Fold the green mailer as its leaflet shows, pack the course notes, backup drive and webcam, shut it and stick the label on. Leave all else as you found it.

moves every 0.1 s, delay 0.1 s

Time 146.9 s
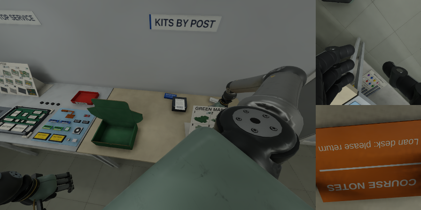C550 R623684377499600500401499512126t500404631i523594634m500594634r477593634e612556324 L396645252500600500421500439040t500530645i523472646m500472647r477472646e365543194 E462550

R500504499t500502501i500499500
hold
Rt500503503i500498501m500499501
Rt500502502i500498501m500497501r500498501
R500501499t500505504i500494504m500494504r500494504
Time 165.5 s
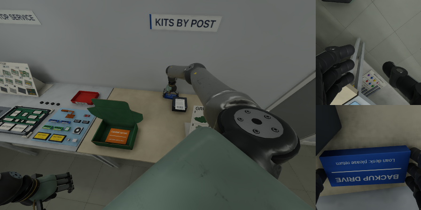C550 R532679428503599512403500522113t500430644i523563647m500561647r477563646e546569354 L396645251500600500421500439040t500530645i523472646m500472647r477472646e365543193 E462550

Rt500510502i500495501m500499501r500496501
Rt500514503i500493501m500497501r500494501
Rt500514502i500493501m500493501r500493501
Rt500513502i500492501m500492501
Rr500492501
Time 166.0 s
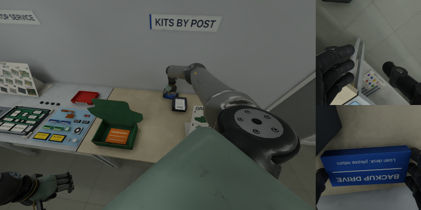C550 R532679428503599512403500522110t500434645i523561647m500561647r477561647e546569354 L396645251500600500421500439040t500530645i523472646m500472647r477472646e365543193 E462550

hold
Rr500493501
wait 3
R499475498
R496452497
R495441494
R494446486499499500500
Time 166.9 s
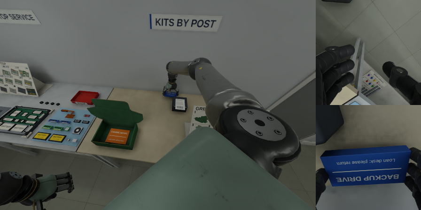C550 R531666427503599512403500522110t500434645i523561647m500561647r477561647e554557355 L396645251500600500421500439040t500530645i523472646m500472647r477472646e365543193 E462550

R491457472499497500500e529469497
R488470458500495500500e536474493
R487484449500494500500
R487494445499494500500
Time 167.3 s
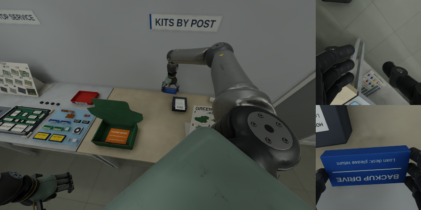C550 R527650415503599513401500517110t500434645i523561647m500561647r477561647e570546352 L396645251500600500421500439040t500530645i523472646m500472647r477472646e365543193 E462550

R487500443499494500500
R486500443499494501500
R487500444499493501500
R487500445500493500500e509498496
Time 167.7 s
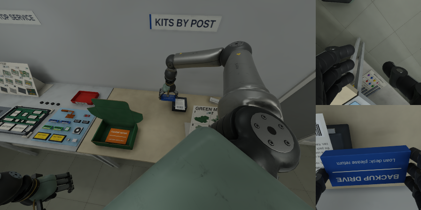C550 R521649391501599513400500508110t500434645i523561647m500561647r477561647e580547348 L396645251500600500421500439040t500530645i523472646m500472647r477472646e365543194 E462550

R487500445500494500500e502499499
R487500444499494500500e500501500
R487500444499494500500e496501502
R488501444499493500500e490500504
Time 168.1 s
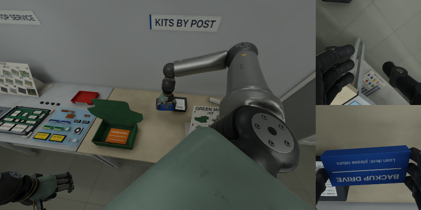C550 R515650367500599513400500498110t500434645i523561647m500561647r477561647e581547348 L396645252500600500421500439040t500530645i523472646m500472647r477472646e365543194 E462550

R487500444499493500500
R488500444500494500500
R488499444500494500500
R487500445499494500500
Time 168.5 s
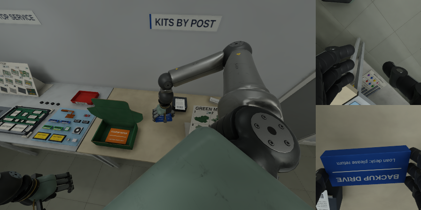C550 R509650343499599513401500489110t500434645i523561647m500561647r477561647e573547351 L396645252500600500421500439040t500530645i523472646m500472647r477472646e365543194 E462550

R481500448499495500500e449499513
R474500453500496500500e437499511
R463500465500499500500e429500506
R453499478500503500500e432500501
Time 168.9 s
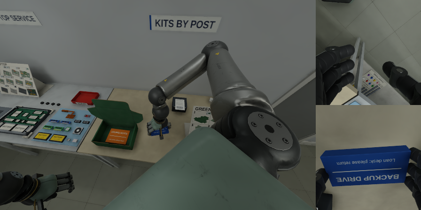C550 R500651322498599513402500482110t500434645i523561647m500561647r477561647e547547356 L396645252500600500421500439040t500530645i523472646m500472647r477472646e365543194 E462550

R446497491499506500500e438489495
R446499498499507500500e443485490
R446499502500507500500e451494488
R444497502500507501500e455499486
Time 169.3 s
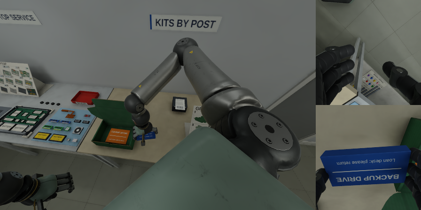C550 R477651319500599512400501490110t500434645i523561647m500561647r477561647e522543352 L396645252500600500421500439040t500530645i523472646m500472647r477472646e365543194 E462550

R445499502500508501500e460502486
R446498503500507501500e462503484
R445498502500507501500e461505481
R445497502501507501500e459505477
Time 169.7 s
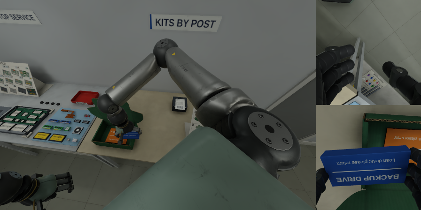C550 R452650320501599512400501502110t500434645i523561647m500561647r477561647e504544345 L396644252500600500421500439040t500530645i523472646m500472647r477472646e365543194 E462550

R445498502501508501500e460506475
R449499502500507501500e462501472
R469498502500504501500e477498481
Re492499493
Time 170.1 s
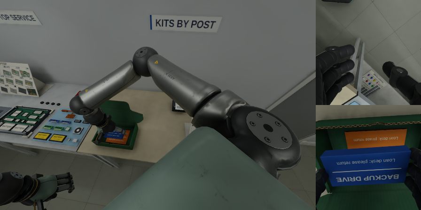C550 R429649320502599512401501512110t500434645i523561647m500561647r477561647e489544335 L397644252500600500421500439040t500530645i523472646m500472647r477472646e366543194 E462550

hold
hold
hold
R500499499
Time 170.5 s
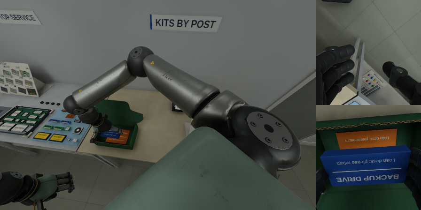C550 R428650321502599512401500513110t500434645i523561647m500561647r477561647e489545335 L396645252500600500421500439040t500530645i523472646m500472647r477472646e365543194 E462550

R500500499
R501500500
hold
R502499501
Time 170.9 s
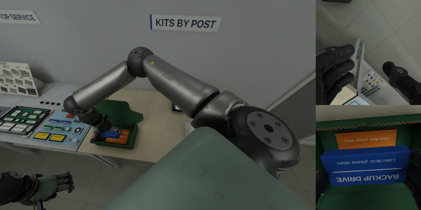C550 R428650321502599512401500513110t500434645i523561647m500561647r477561647e489545335 L396645252500600500421500439040t500530645i523472646m500472647r477472646e366543194 E462550

hold
R501499500
R501510501
R502530504
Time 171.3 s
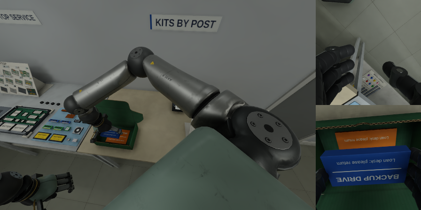C550 R428651321502599512401500513110t500434645i523561647m500561647r477561647e489546335 L396645252500600500421500439040t500530645i523472646m500472647r477472646e365543194 E462550

R503545505
R503549504e494531493
R502542502e492526491
R502528500
